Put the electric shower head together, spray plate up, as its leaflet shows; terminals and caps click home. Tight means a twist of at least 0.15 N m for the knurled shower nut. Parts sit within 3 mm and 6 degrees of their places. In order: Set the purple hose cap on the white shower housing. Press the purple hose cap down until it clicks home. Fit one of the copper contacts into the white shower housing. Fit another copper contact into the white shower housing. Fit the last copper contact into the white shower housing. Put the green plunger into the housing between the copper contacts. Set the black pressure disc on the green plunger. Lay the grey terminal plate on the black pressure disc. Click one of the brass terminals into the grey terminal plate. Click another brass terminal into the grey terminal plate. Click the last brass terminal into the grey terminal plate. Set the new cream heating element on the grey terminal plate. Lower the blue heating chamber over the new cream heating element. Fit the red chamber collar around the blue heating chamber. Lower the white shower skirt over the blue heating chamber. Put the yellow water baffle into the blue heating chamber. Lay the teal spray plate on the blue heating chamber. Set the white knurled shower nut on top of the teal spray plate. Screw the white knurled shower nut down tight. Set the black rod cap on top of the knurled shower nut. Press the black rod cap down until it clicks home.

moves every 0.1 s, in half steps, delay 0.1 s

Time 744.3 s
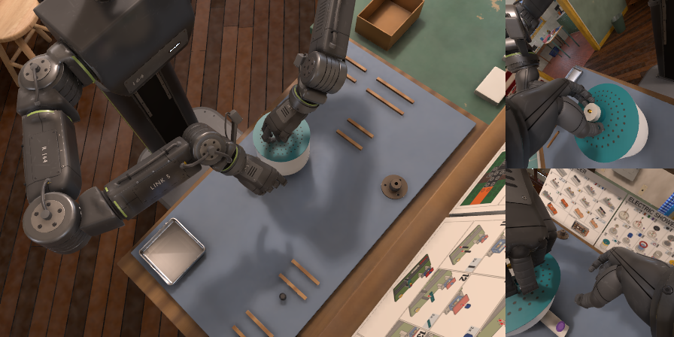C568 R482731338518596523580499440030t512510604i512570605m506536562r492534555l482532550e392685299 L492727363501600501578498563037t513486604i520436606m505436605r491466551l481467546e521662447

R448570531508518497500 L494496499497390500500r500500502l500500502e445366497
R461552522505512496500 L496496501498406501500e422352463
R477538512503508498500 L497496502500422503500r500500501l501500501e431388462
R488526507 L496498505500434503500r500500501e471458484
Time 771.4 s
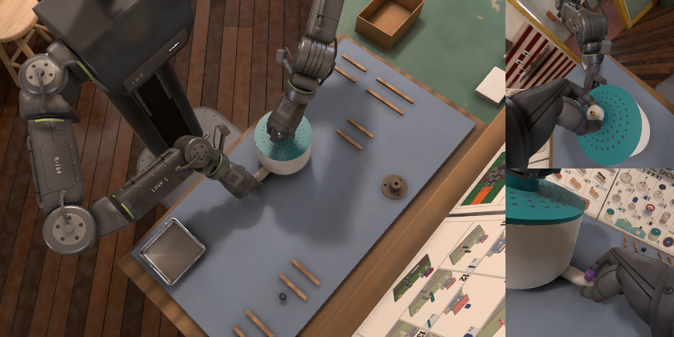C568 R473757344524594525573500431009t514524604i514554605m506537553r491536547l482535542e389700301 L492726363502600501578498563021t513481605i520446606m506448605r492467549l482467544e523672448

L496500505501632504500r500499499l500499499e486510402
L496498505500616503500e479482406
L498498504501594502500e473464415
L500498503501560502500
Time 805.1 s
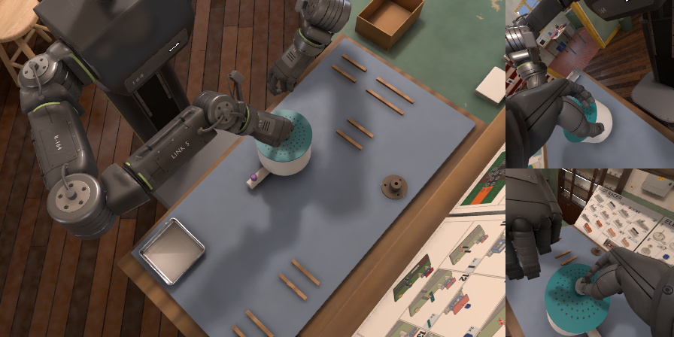C568 R492722363514593534594498465004t513528604i513552605m505537556r492535550l482534545e407676305 L495717388500600500583500556038t513486604i520436605m505436605r492466555l482467550e520672473

hold
hold
R496500501
hold
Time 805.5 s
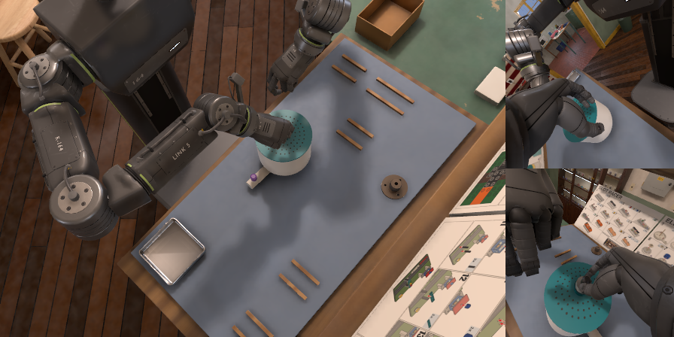C568 R492723363515593534594498465004t514528604i513552605m505537556r492535550l482534545e407676305 L495717389500600500583500556038t513486604i520436605m505436605r492466555l482467550e520672473

Rt500503499i501496499
Rt500501500i500499500
Rt500499500i500501500
Rt500498500
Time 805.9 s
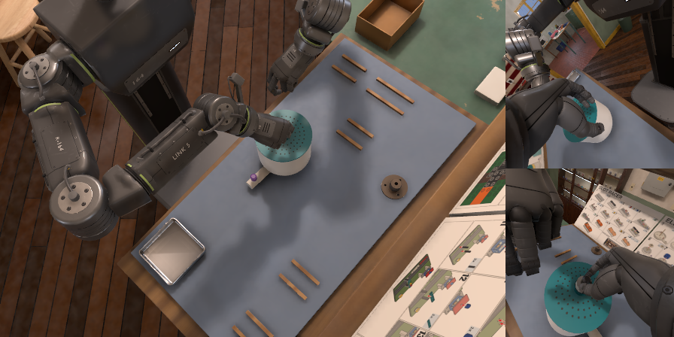C568 R492723363515593534594498465005t514528604i513553606m505537556r492535550l482534545e407676305 L495717388500600500583500556038t513486604i520436605m505436605r492466555l482467550e520672473

R497498500t500498500i500501500
R497490500t500497500i500502500
R497480500i500502500
R494476502t500498500m500500501r500500501l500500501
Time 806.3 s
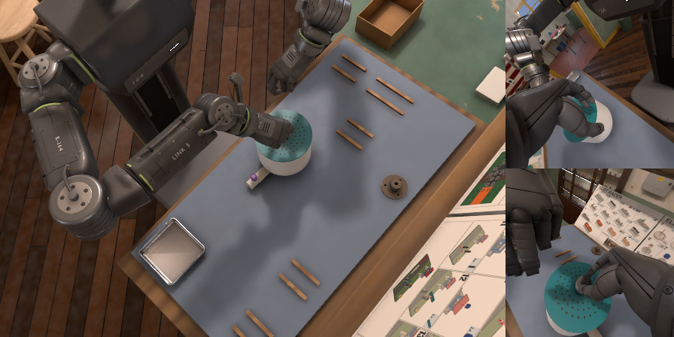C568 R492723363515593534594498465009t513525604i513555606m505537556r492535550l482534545e407676305 L495717388500600500583500556038t513486604i520436605m505436605r492466555l482467550e520672473

R491476504t500498500m500500502r500500502l501499502
R482484506l501499502
R476490508m500500502r500500502l501499502
R480496507t499499500m500500502
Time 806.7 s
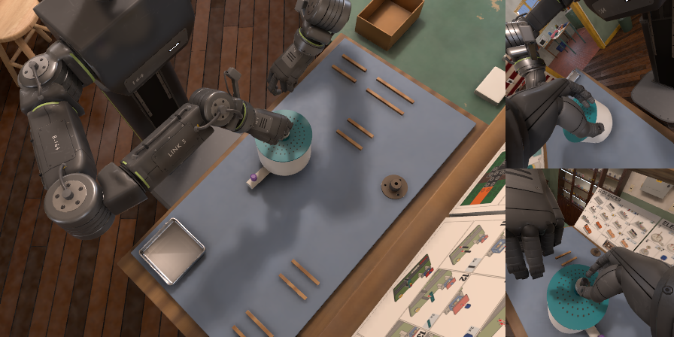C568 R490719363515593534594498465011t513523604i513556606m505537558r492535552l482533547e406674305 L495717389500600500583500556038t513486604i520436605m505436605r492466555l482467550e520672473

R486502505r500500502l500500502
R494506502m500500502
R496512501r500500502
R497520500m500500502l500500501
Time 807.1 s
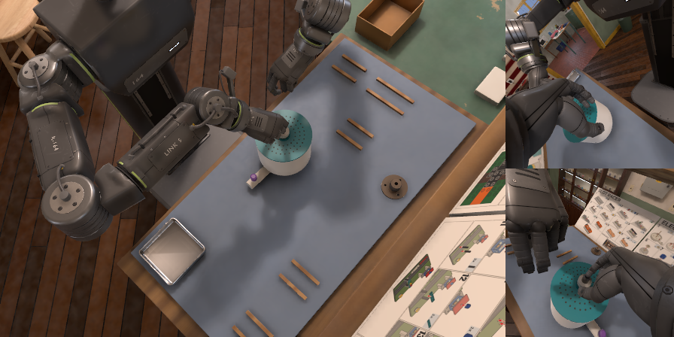C568 R488720364515593534594498465011t513522604i513556605m505537560r492535554l482533549e405674304 L495717388500600500583500556038t513486604i520436605m505436605r492466555l482467550e520672473

R496532501e502512499
R496540501r500499501e507514502
R497544502i499501500m500500501e510522503
R498544504i498501501e508524501
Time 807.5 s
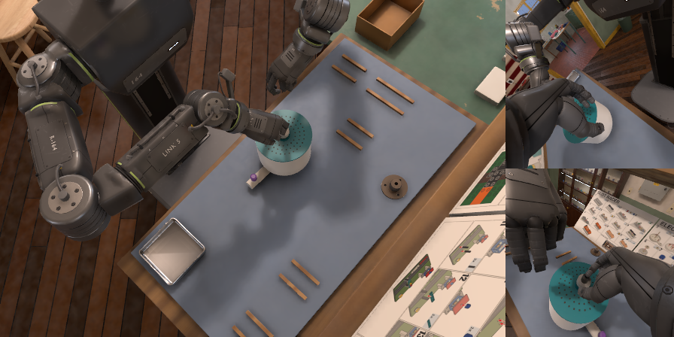C568 R488720364517593533593495465011t513522604i514556604m505537561r492534555l482533550e405674304 L495716389500600500583500556038t513486604i520436605m505436605r492466555l482467550e520672473

R496540505500500507500
R495518504
R495498504i497502503
R495494504
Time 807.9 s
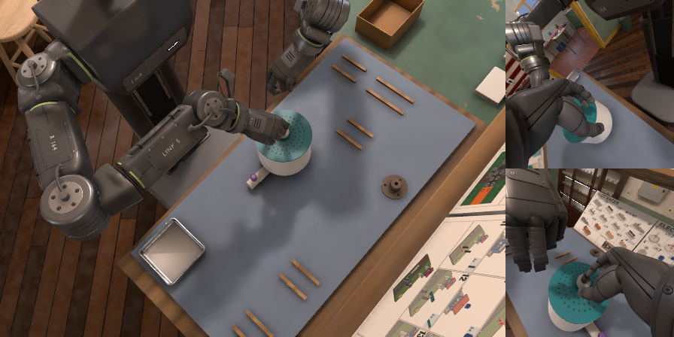C568 R488720364518593532593494465011t513522604i514556604m505537562r492534556l482533550e405675304 L495717389500600500583500556038t513486604i520436605m505436605r492466555l482467550e520672473

Ri497502502
hold
Ri498502500
hold
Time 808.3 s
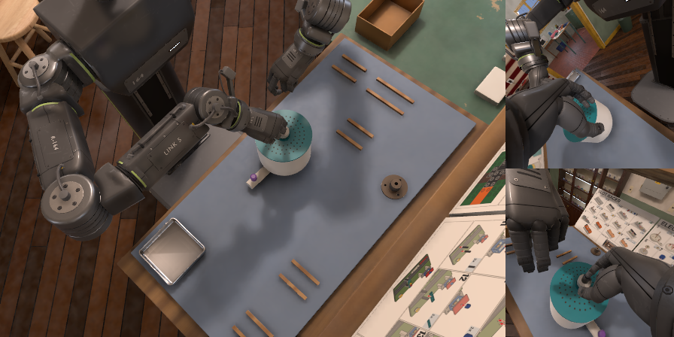C568 R488719364515593533594497465012t513522604i512556607m506537562r492534556l482533550e405674304 L495717389500600500583500556038t513486604i520436605m505436605r492466555l482467550e520673473

hold
R496490498i498502499 L504494502500488500500t499503500i500496500m500497500
R491478492t500494500i498508499 L512488506500476500500t499508500i500491500m500491500
R480478473t500488500i499513499 L519482508500466500500t500510500i500490500m500489500
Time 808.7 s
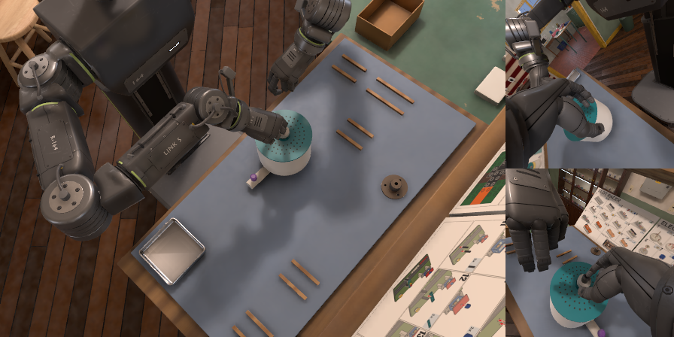C568 R488718363515593533594498465015t512521604i512559606m506537562r492534556l482533550e405673304 L496716389500600500580500561045t513490605i520432606m505432606r492466555l482467550e519672475

R464486452t500484500i500515499 L523480510500460500500i500493500
R445494424t500486500i501511500e411498475 L523478510500456500500
R431498402e385500474 L524476509499454498500m500499500
R421500389 L524476509499454498500
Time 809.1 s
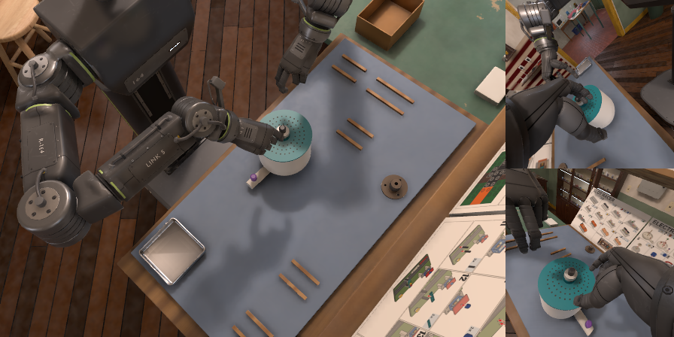C568 R480717352515593533594498465039t512504605i512575605m505537562r492534556l482533550e391672300 L501712391500600500562500579060t513497605i520425606m505424606r492466555l482467550e517673481

R417502387 L526478511502454499500
R420502390 L527478510500452500500
R426502395 L527478510500454500500
R441502415 L526478511500454500500e486494525
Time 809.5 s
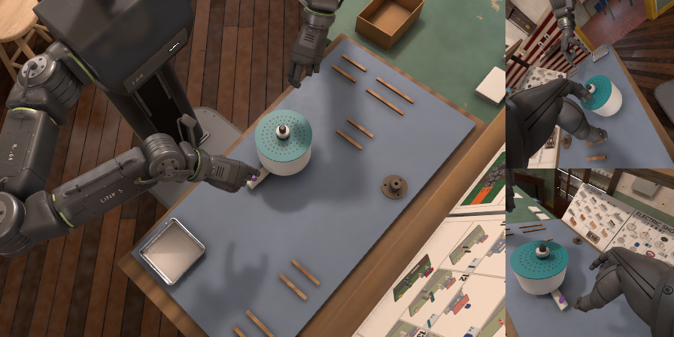C568 R469717334515593533594497465041t512503604i512575606m505537562r492534556l482533550e373674298 L505709392500600500540500592060t513497604i520425606m505424606r492466555l482467550e515673486

R456500438 L527476512500454500500
R475500466 L527476512502454499500
L527478512502454499500
L528478511500454500500
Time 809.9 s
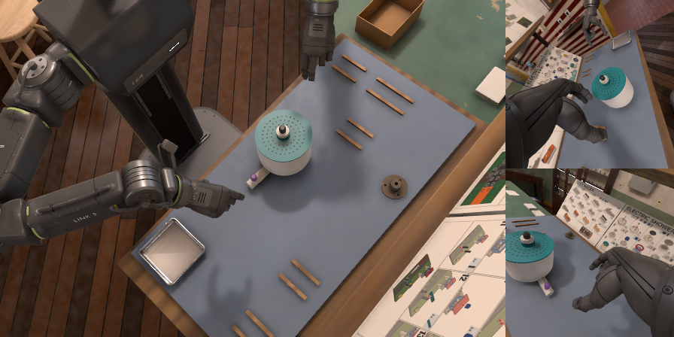C568 R462717324515593533594498465041t512503604i512575606m505537562r492534556l482533550e360677299 L511705394500600500510500600060t513497604i520425606m505424606r492466555l482467550e512673490

L527478510499454498500
L523480510499458498500
L519482508500464500500
L512488506500478500500
